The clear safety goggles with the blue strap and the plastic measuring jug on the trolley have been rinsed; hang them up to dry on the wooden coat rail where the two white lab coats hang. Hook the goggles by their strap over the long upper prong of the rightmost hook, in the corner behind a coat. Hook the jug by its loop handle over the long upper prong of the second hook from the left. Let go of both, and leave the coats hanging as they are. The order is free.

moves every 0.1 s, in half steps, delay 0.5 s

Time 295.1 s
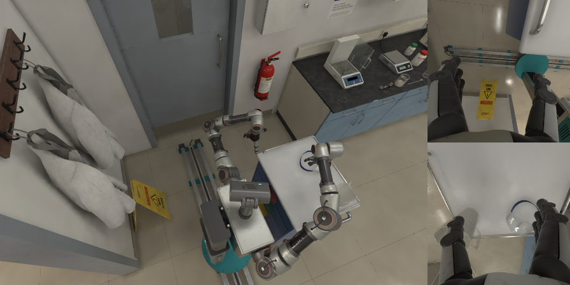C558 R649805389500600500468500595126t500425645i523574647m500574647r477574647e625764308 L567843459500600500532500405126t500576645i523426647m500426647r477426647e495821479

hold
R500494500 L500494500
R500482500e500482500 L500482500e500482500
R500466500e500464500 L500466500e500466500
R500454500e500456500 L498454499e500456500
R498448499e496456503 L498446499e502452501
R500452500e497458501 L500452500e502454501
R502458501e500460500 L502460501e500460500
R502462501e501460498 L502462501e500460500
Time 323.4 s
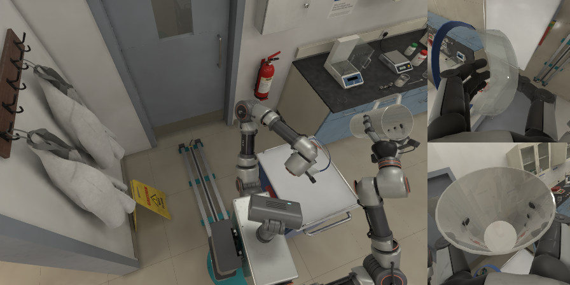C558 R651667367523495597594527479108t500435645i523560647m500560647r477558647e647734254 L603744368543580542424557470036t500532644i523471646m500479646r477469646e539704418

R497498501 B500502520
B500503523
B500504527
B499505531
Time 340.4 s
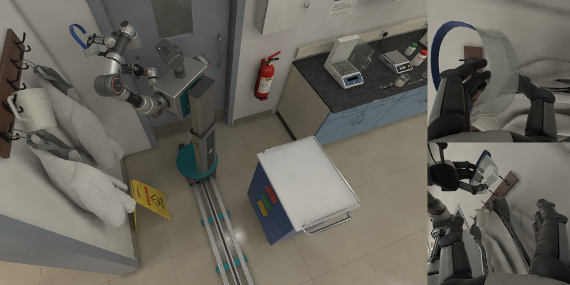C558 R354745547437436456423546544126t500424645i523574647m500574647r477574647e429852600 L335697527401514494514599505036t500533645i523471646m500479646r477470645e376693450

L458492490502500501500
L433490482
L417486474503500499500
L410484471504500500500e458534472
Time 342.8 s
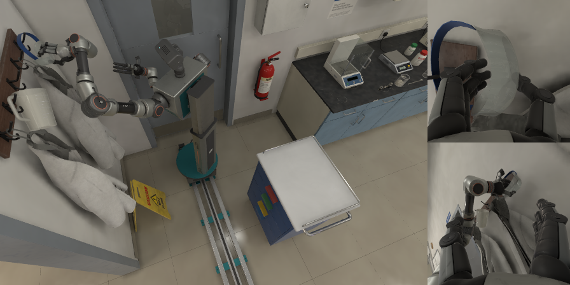C558 R354745548437436456423546544126t500424645i523574647m500574647r477574647e429852600 L277698510401514494513598511036t500533645i523471646m500479646r477470646e354714436

hold
Lt500487497i500510498m500511497r500512498
Lt500496499i500504499m500504499r500504499
Lt500501500i500499500m500499500r500499500
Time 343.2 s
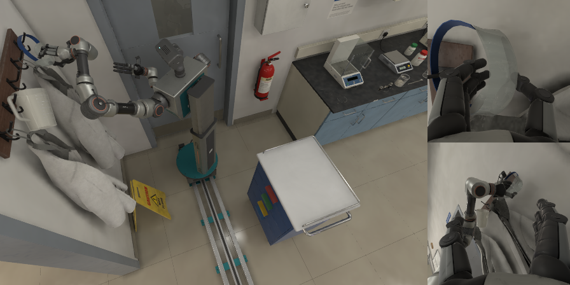C558 R354745548437436456423546544126t500424645i523574647m500574647r477574647e429852600 L277700510401513494513599511035t500531645i523470646m500478647r477468646e353715436

Lt500501500i500499500m500499500r500499500
Lt500502500i500499500m500499500r500499500
Lt500503500i500499500m500499500r500499500
Lt500506500i500496500m500494500r500496500
Lt500510500i500491500m500483499r500491500
Lt500508500i500491500m500483499r500490500
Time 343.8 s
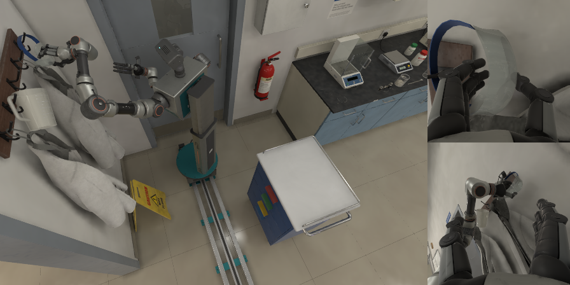C558 R354745548437436456423546544126t500424645i523574647m500574647r477574647e429852600 L277700510401514494513599511039t500531645i523468647m500475647r477465646e353715436

L500500500i500496500m500490499r500495500
Lt500503500m500498500r500501500
Lm500501500r500504500
Lr500504500
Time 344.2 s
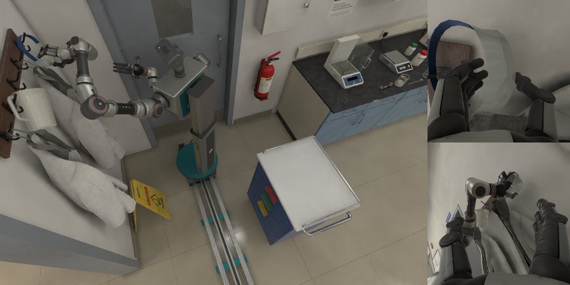C558 R354745548437436456423546544126t500424645i523574647m500574647r477574647e429852600 L277701510401514494513598511046t500535645i523465647m500471647r477462647e353716436

hold
hold
hold
hold
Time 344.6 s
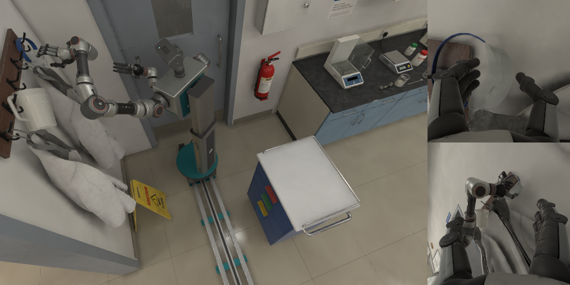C558 R354745548437436456423546544126t500424645i523574647m500574647r477574647e429852600 L277701510401514494513598511065t500541645i523459647m500459647r477456647e353716436

hold
L502500501
L513500504
L528500507
